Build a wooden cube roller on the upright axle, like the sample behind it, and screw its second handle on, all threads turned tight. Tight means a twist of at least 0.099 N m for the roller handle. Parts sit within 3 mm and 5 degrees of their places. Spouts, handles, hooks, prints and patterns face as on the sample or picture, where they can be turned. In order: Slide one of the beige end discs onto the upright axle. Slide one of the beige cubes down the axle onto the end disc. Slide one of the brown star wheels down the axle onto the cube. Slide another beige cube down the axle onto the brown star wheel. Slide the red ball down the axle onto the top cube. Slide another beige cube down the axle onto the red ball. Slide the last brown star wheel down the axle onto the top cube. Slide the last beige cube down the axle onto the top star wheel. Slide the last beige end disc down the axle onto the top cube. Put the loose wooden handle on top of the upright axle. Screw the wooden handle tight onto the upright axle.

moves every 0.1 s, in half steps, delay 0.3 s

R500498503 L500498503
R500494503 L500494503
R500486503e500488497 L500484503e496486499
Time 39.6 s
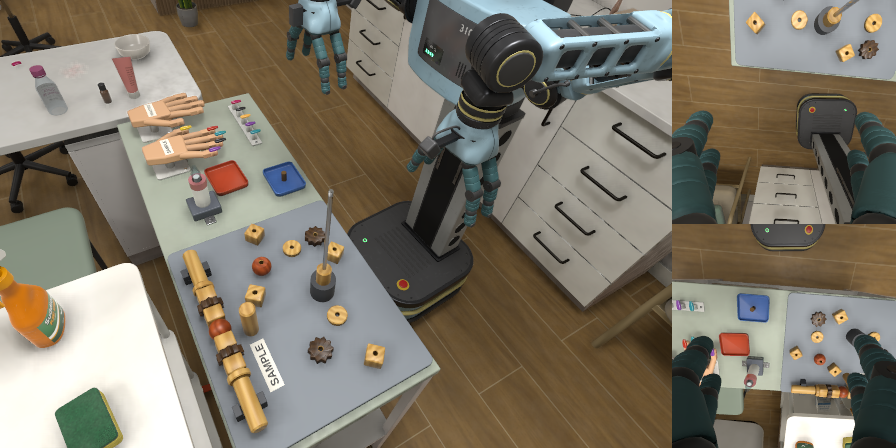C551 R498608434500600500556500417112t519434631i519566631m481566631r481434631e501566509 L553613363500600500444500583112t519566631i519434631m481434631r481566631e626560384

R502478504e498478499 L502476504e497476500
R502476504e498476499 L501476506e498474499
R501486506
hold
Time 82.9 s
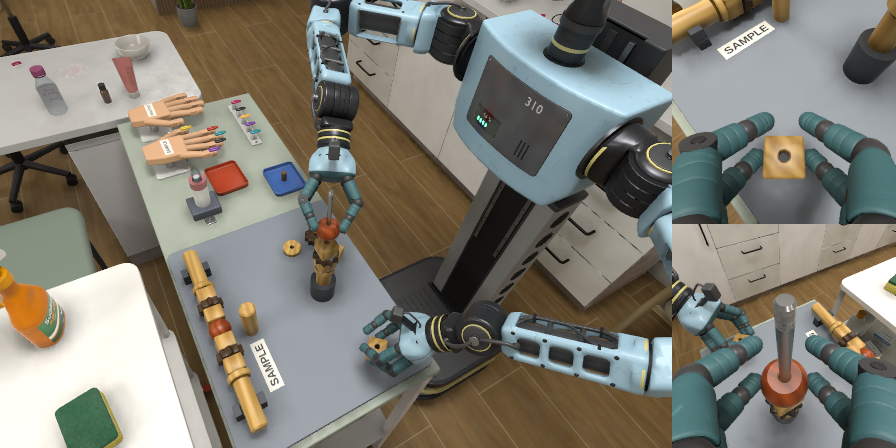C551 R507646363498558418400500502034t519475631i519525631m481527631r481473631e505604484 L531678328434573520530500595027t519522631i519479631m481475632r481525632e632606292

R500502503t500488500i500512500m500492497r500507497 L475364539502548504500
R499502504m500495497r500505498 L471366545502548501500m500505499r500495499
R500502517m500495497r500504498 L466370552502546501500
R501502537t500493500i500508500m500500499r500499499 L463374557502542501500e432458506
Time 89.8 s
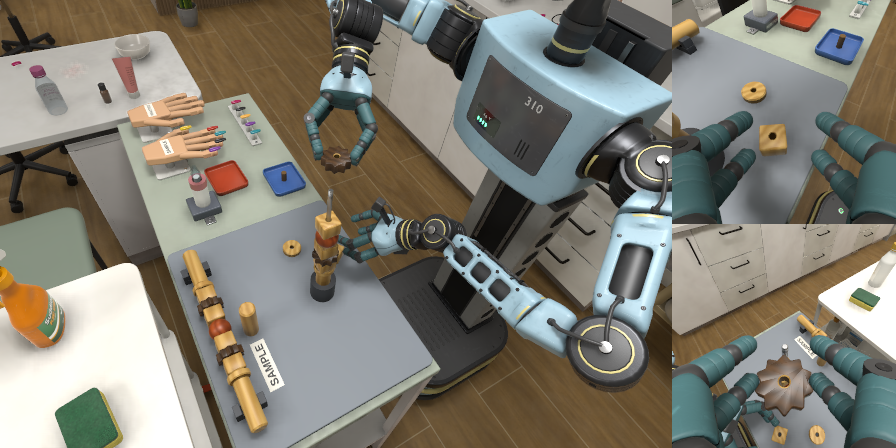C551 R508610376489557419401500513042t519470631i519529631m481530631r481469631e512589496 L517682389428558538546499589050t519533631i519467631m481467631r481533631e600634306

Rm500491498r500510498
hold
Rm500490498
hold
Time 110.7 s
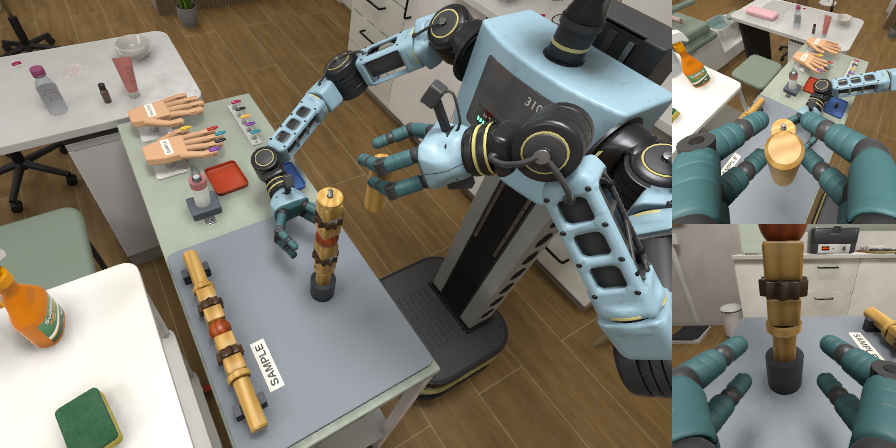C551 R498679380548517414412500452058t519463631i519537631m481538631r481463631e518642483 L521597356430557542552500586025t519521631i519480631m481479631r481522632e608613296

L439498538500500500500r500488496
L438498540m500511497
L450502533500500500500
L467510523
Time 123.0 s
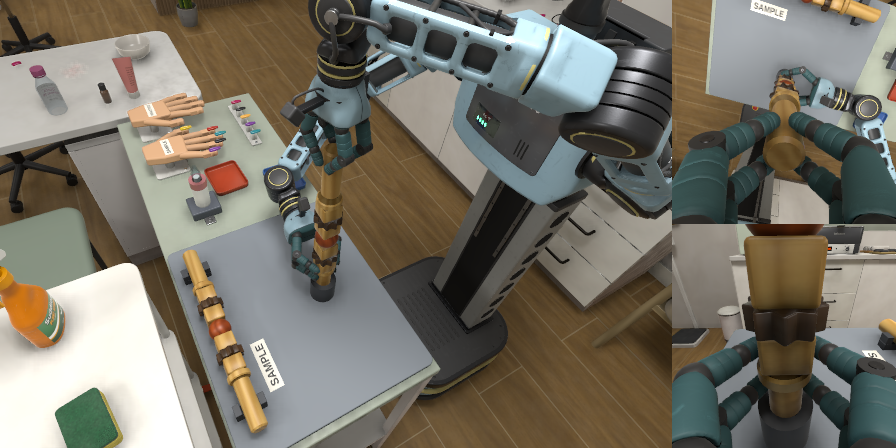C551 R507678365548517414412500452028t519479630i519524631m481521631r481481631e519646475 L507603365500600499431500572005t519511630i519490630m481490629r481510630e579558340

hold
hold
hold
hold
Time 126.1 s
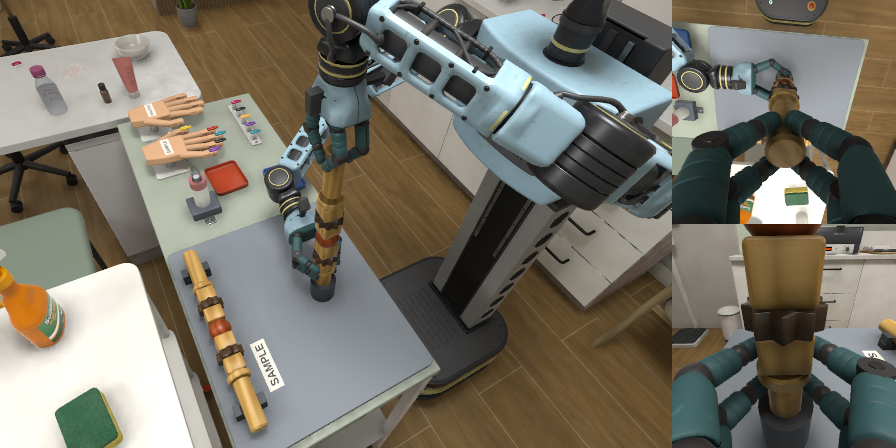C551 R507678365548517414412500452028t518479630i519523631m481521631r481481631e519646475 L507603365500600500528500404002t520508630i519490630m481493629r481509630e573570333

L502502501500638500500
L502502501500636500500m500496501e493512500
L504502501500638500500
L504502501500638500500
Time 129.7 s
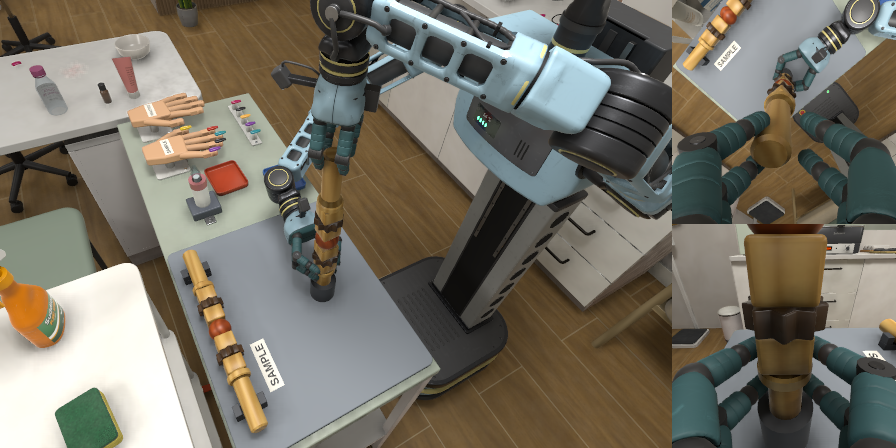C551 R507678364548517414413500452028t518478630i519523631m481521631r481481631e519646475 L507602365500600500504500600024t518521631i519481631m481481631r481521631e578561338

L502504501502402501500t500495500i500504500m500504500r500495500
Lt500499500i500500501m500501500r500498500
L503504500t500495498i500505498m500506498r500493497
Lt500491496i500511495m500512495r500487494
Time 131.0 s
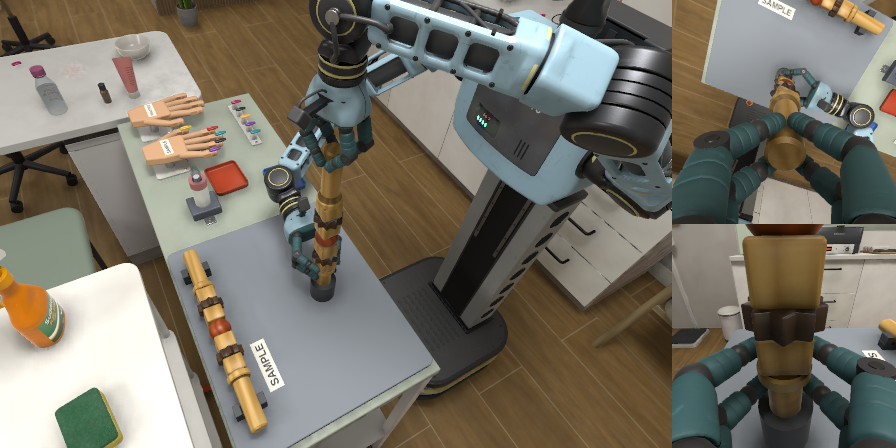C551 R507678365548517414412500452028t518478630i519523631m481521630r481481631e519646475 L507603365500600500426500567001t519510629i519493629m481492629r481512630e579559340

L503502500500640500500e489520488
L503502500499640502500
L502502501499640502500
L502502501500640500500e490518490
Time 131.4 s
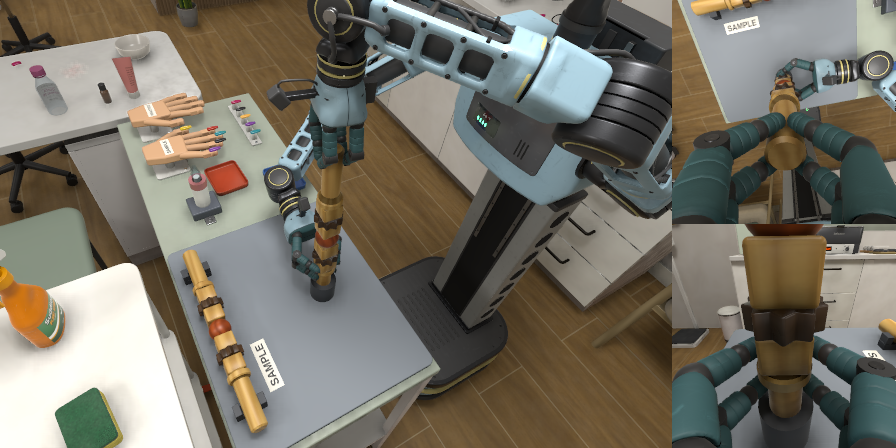C551 R507678365548517414412500452028t518478630i519523631m481521631r481481631e519646475 L507603365500600500491500600001t519510630i519493629m481492629r481512630e577562338

L502502501500640500500
L503502500500640500500
L503502500500640500500e493518493
L503502500500640500500
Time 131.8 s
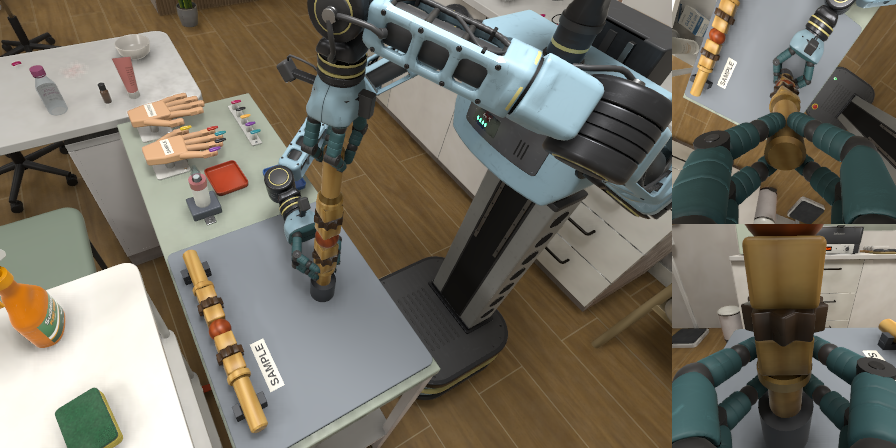C551 R507678365548517414412500452028t518478630i519523631m481521630r481481631e519646475 L507603365500600500574500567001t519510630i519493629m481492629r481512630e576564336

L503502500500642500500
L502502501500642500500e491516496
L503502500498640499500
L504502501498640499500
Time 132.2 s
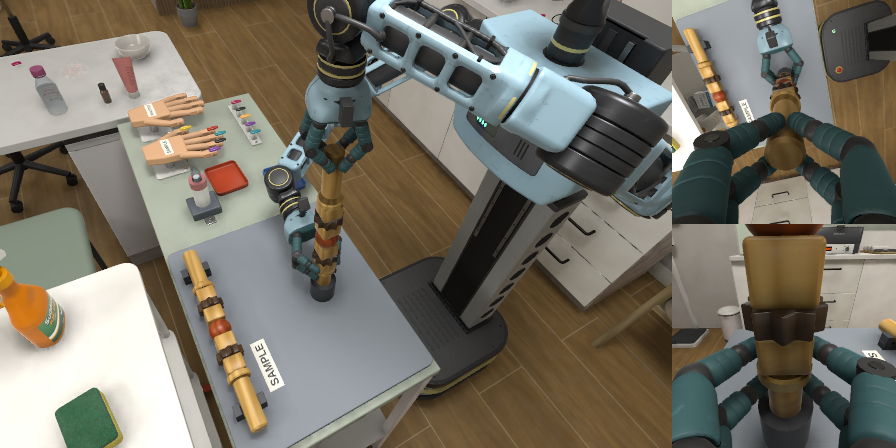C551 R507678365548517414412500452028t518478630i519523631m481521631r481481631e519646475 L507603365500600500600500491001t519510630i519493629m481492629r481512630e575567335

L504504501498640499500e490516498
L503504500498640499500
L503504500498640499500
L502504501500640500500e491514499
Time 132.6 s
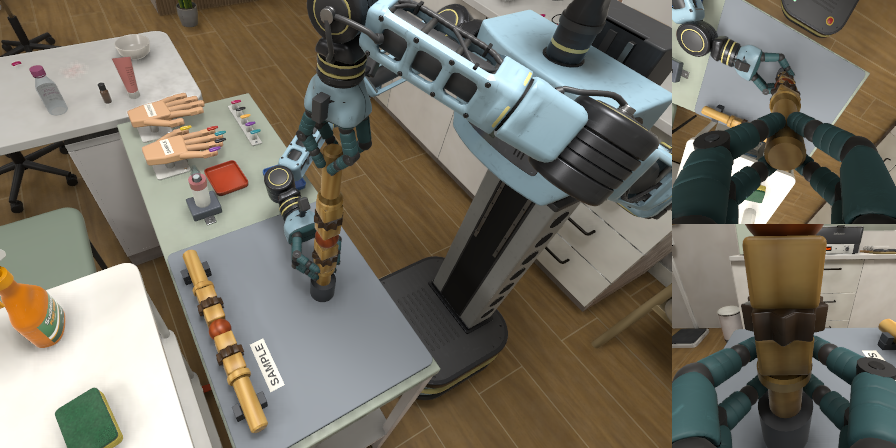C551 R507678365548517414412500452028t518478630i519523631m481521631r481481631e519646475 L507603365500600500569500427001t519510630i519493629m481492629r481512630e574570334

L502504501498642499500
L503504500498642499500
L503504500498640499500e494512501
L503504500498640499500
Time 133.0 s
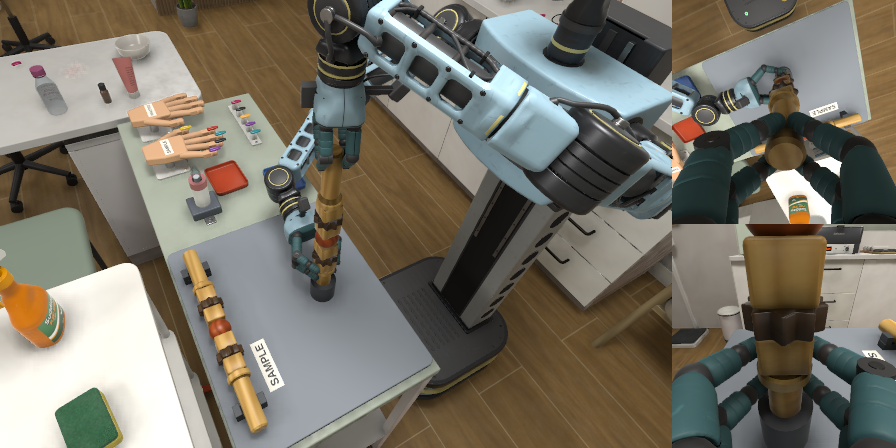C551 R507678365548517414412500452028t518478630i519523631m481521631r481481631e519646475 L507603365500600500493500400001t519510630i519493629m481492629r481512630e573572333

L502504501498640499500
L502504501498640499500e496508502
L502504501500640500500
L503504500500616500500
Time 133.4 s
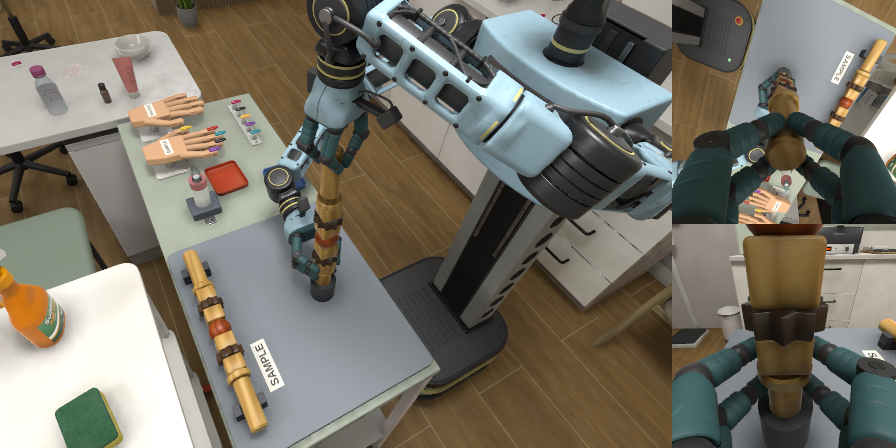C551 R507678365548517414412500452028t518478630i519523631m481521631r481481631e519646475 L507603365500600500422500437001t519510630i519493629m481492629r481512630e572574333

L503504500499572502500
L503504500499508502500t500492497i500511495m500512495r500485494
L503504500499440502500t500499499i500502498m500503498r500494497
Ri499453466r499543471 L503504500500392500500t500507501i500491502m500492502r500504501e502494501
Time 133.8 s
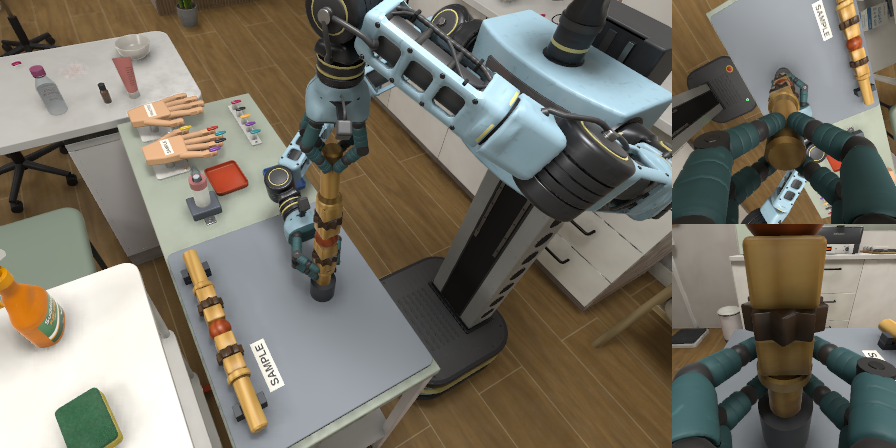C551 R507678365548517414412500452028t518478630i519523631m481521631r481481631e519646475 L507603365500600500400500508001t519510630i519493629m481492629r481512630e571575333

L503504500500366500500t500510501i500487502m500488502r500508501
L502504501500360500500t500510501i500485502m500487502r500509501
L502504501500358500500t500505501i500486502m500488502r500507501e502490504
L502504501500358500500i500488502m500490502r500503500
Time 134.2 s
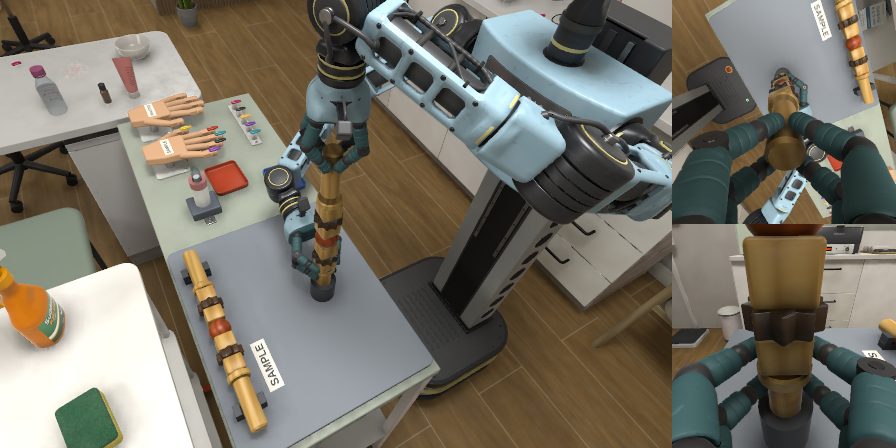C551 R507678365548517414412500452028t518478630i519523631m481521631r481481631e519646475 L507603365500600500403500476007t519514630i519491629m481489629r481513630e572574333

L502504501500356500500i500489502
L503506500500356500500m500494502e503490502
L503506500500356500500i500492502m500495503
L502506501500358500500
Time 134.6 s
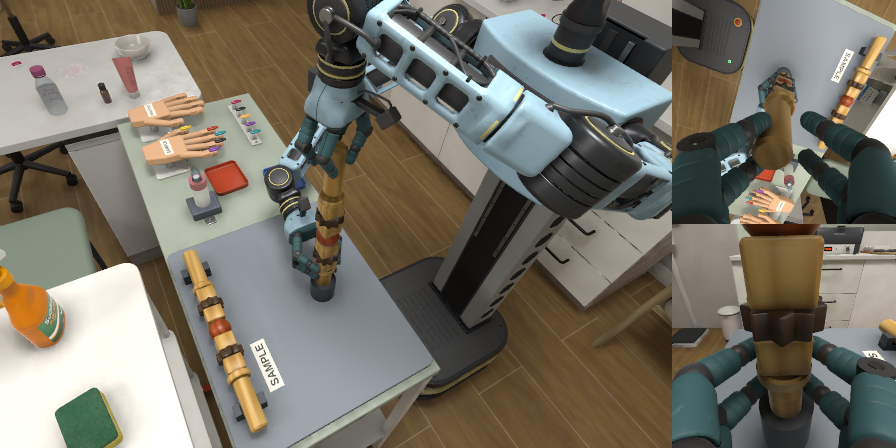C551 R507678365548517414413500452028t518478630i519523631m481521630r481481631e519646475 L507603365500600500451500413024t519521631i519481630m481479630r481521631e572572333

L502506501500358500500i500494502m500497502e504488505
L502508501500358500500i500495502m500497502
L502508501500356500500m500497502
L502506501500356500500i500496502e504488508
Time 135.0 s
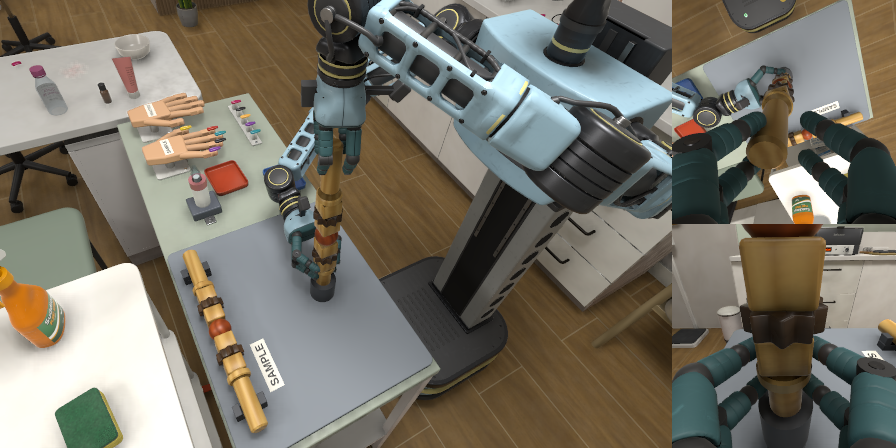C551 R507678365548517414412500452028t518478630i519523631m481521631r481481631e519646475 L507603365500600500541500409027t519521631i519477631m481478631r481521631e573570334

L501508498501356498500i500497502
L501506498501358498500i500498502
L503508500500358500500e504488508
L503508500500358500500i500498501e506484509
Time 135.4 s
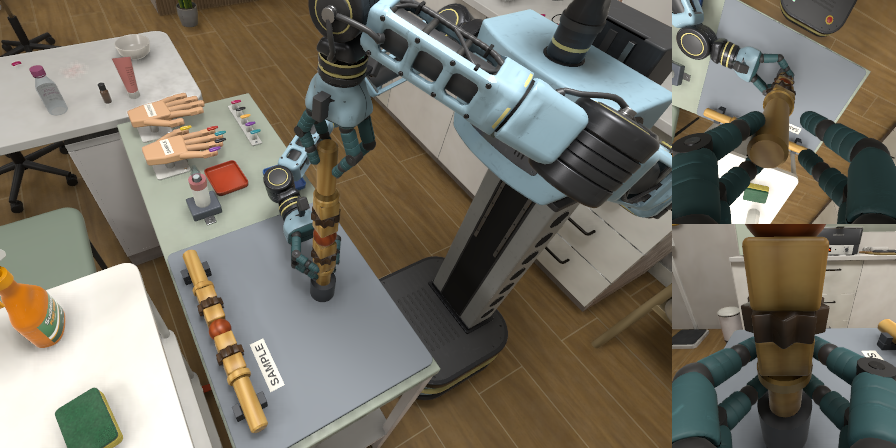C551 R507678365548517414412501452028t519478630i519523631m481521631r481481631e519646475 L507603365499600500591501459027t519521631i519477631m481480631r481521631e575568334

L503508500500356500500e505484511
L502508501501356498500m500494501e502488511
L503508500501356498500m500493501e502488511
L503508500501356498500e504488512
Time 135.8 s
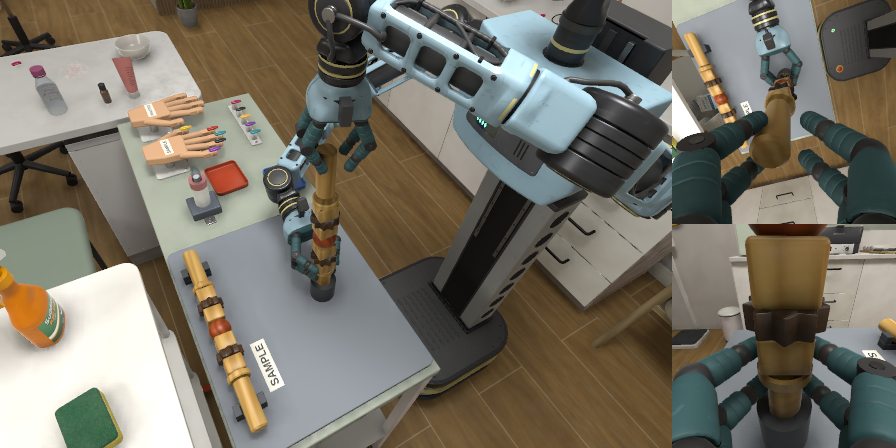C551 R507678365548517414412501452028t519478630i519523631m481521631r481481631e519646475 L507603365499600500592501538025t519521631i519480632m481481631r481521631e576565336

L501508498500356500500e505488511
L501506498500356500500m500494502e504488512
L502502501500358500500i500498501m500499501
L504498501502360501500t500495500i500508499m500512499r500496500
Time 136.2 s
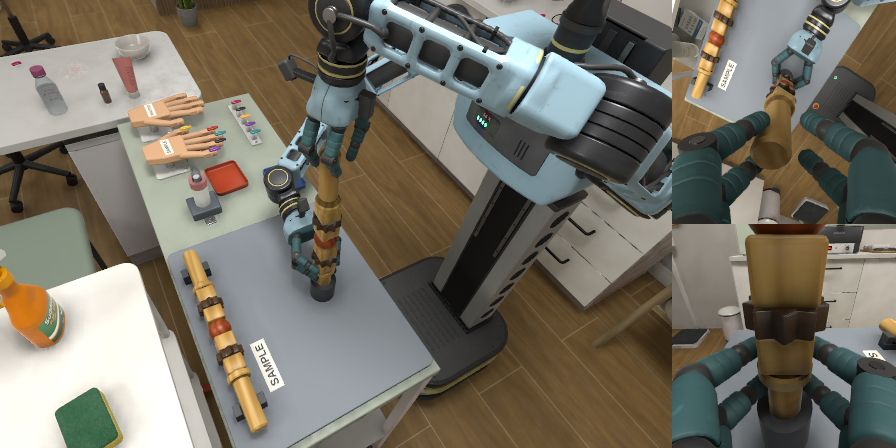C551 R507678364548517414413501452028t519478630i519523631m481521631r481481631e519646475 L507603365500600500534500594023t519521631i519481631m481479631r481521631e577562338

L504498501502360501500m500509499e506484516
L503498500500384500500t500494500i500509499m500509499
L503498500500428500500t500494500i500506499m500506499r500496500
Lt500498499i500502499m500503499r500501500
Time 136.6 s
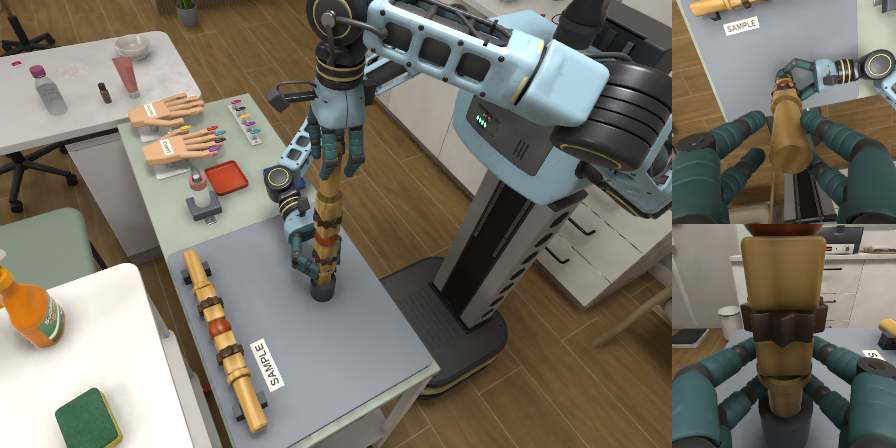C551 R507678365548517414412500452028t518478630i519523631m481521630r481481631e519646475 L507604365500600500444500583019t519517631i519482632m481482632r481518631e578560339

Lt500496498i500507497m500507497r500494498
Lt500494497i500511495m500511495r500490496
Li500509496m500510496
L504498501500508500500t500494497i500509496m500510495r500490496
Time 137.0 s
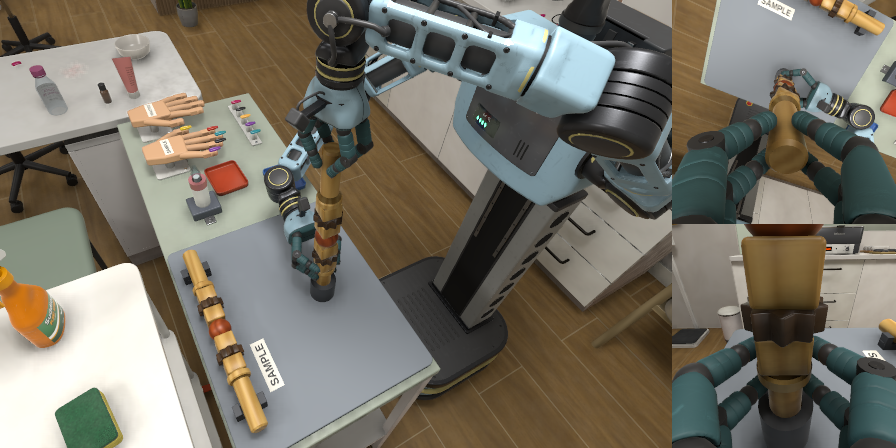C551 R507678365548517414412500452028t518478630i519523631m481521630r481481631e519646475 L507604365500600500421500561010t519514631i519487631m481487631r481516631e579559341

L504498501500546500500m500509496
L504498501499590502500
L503498500499622502500e491516489
L503498500500636500500t499494498i500510496m500511496r500489496
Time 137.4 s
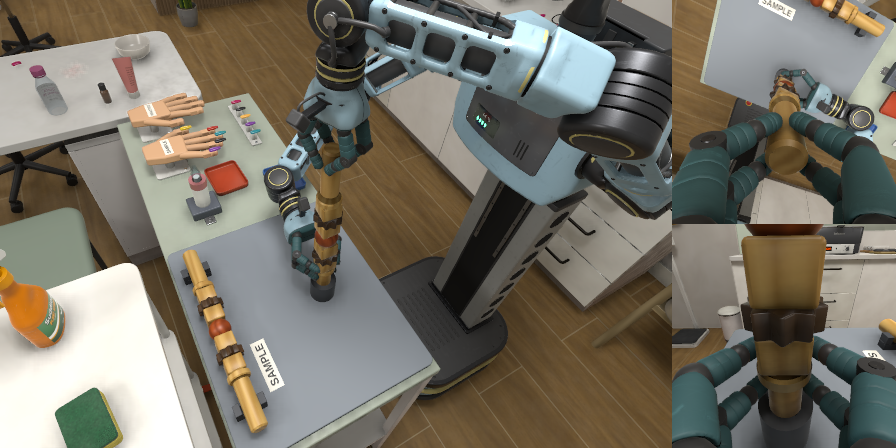C551 R507678365548517414412500452028t518478630i519523631m481521630r481481631e519646475 L507604365500600500423500563004t519511629i519491629m481490629r481514630e579559340

L503498500500640500500t499493498i500512495m500513495r500487495
L503498502500640500500t499492497i500513494m500514494r500485494e490518490
L504498501500640500500
L504498501500640500500
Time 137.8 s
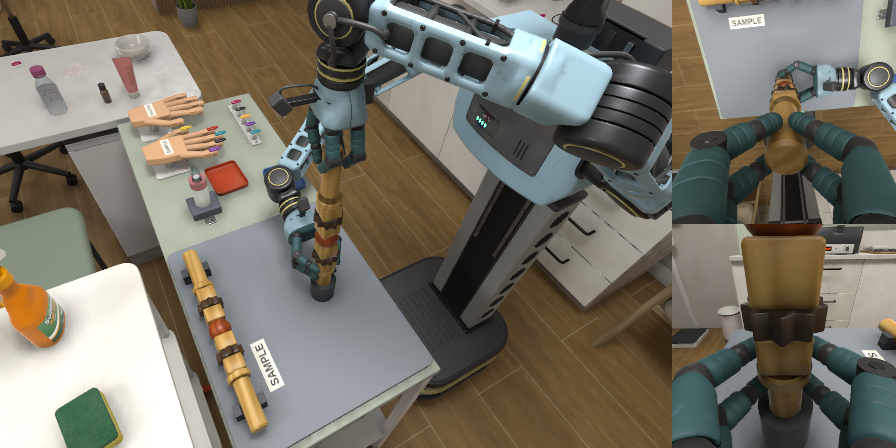C551 R507678365548517414412500452028t518478630i519523631m481521630r481481631e519646475 L507604365500600500481500598003t519511629i519492629m481490630r481513630e577562338

L503498500500640500500e490518493
L503498500500640500500
L503498500500642500500
L504498501500642500500e491516496
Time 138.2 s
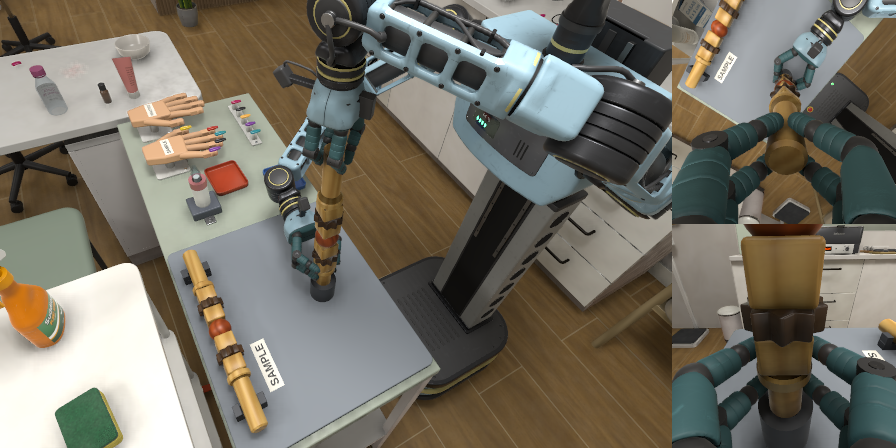C551 R507678365548517414412500452028t518478630i519523631m481521630r481481631e519646475 L507604365500600500559500581002t519510629i519492629m481491630r481513630e576565336

L504498501500640500500
L503496502500640500500
L502496501499640502500e491514499
L503498500498640499500
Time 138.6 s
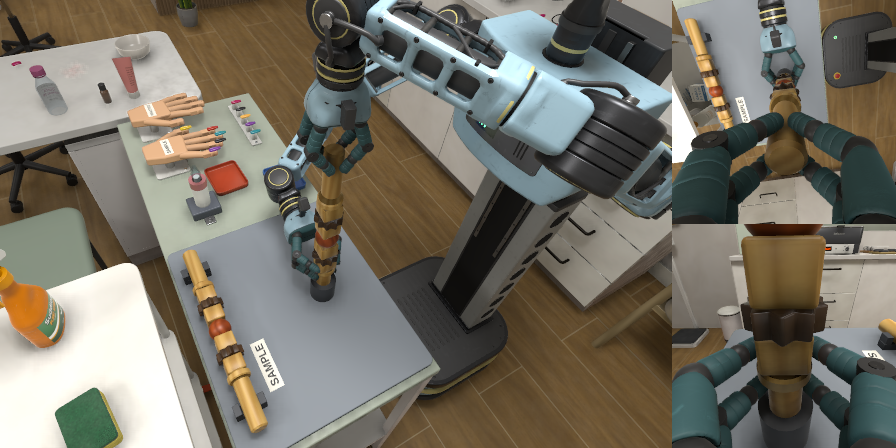C551 R507678365548517414412500452028t518478630i519523631m481521630r481481631e519646475 L507604365500600500599500511002t519510629i519492629m481491630r481513630e575567334

L504498501497640500500
L504498501498642499500e492512501
L504496501500642500500
L504496501500640500500
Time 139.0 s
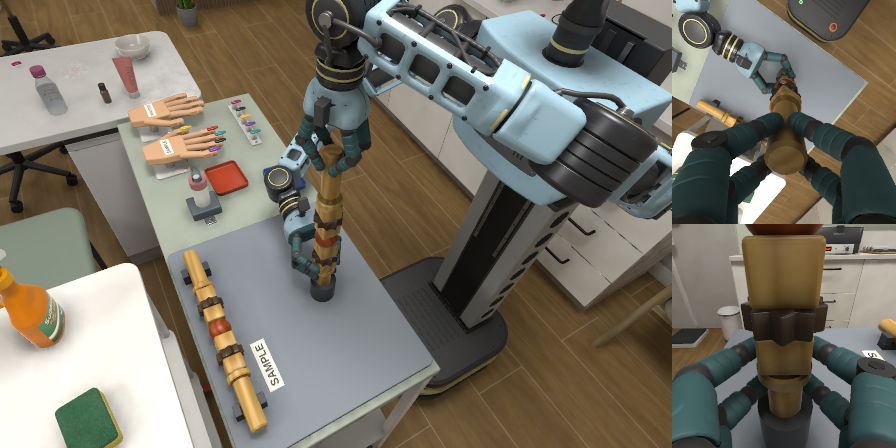C551 R507678365548517414412500452028t518478630i519523631m481521630r481481631e519646475 L506604365500600500576500434002t519510629i519492629m481490630r481513630e574570334

L504496501500640500500
L504496501500640500500e493510503
L503496500500640500500
L503496502499640502500
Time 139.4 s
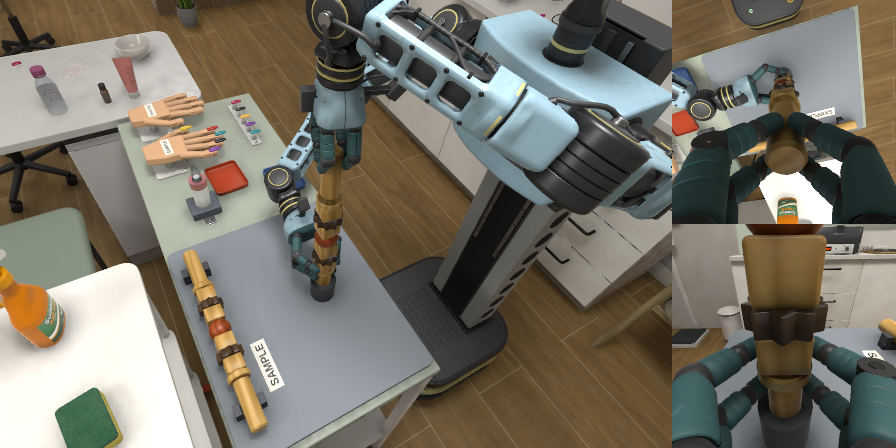C551 R507678365548517414412500452028t518478630i519523631m481521630r481481631e519646475 L507604365500600500492500400002t519510629i519492629m481490630r481513630e573572333

L503498502499642502500e492510501
L504498501497642500500
L503496500498642499500
L503496500500632500500e495508504
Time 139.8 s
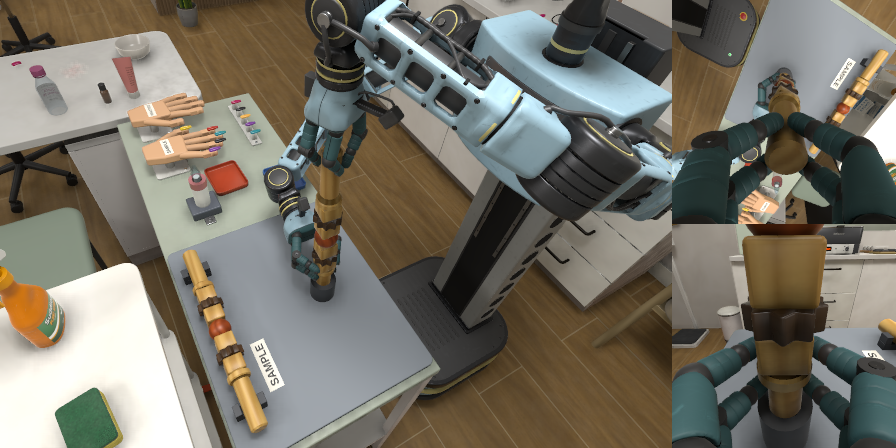C551 R507678365548517414412500452028t518478630i519523631m481521630r481481631e519646475 L506604365500600500421500438002t519510629i519492629m481490630r481513630e572574333

L503496500500594500500
L504496501500542500500t500494497i500510495m500511495r500489495
L504496501499472502500t500498499i500503498m500504498r500496498
L504496501499414502500t500501500i500499500m500499500r500501500
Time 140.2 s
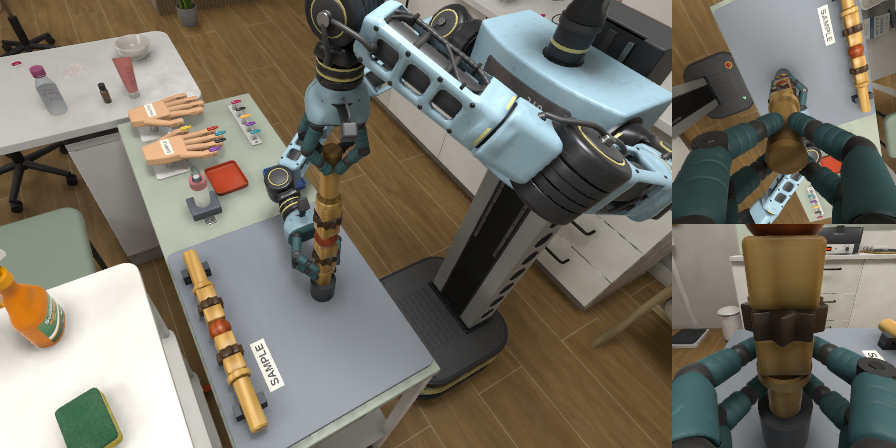C551 R507678365548517414412500452028t519478630i519523631m481521630r481481631e519646475 L506604365500600500400500509002t519510629i519492629m481490630r481513630e571575333

L504496501499378502500t500503500i500497500m500497500r500503500e503490502
L504498501500364500500t500505500i500495500m500495500r500505500
L503498500502360501500t500507501i500491501m500492501r500507501
L503498500502360501500t500507501i500489501m500491500r500508501e502490504
